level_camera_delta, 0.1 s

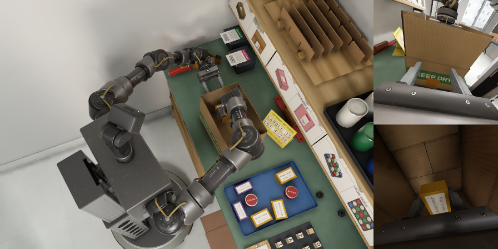R 155 1431 681, -9 98 19, -92 -1 -38, 55. L 111 1397 800, 37 24 -90, -92 0 -39, 70. Base. Camera 1535, -2 91 40, 100 3 0

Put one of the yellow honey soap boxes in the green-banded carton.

R501558498500500500490 L499500500 B500500500
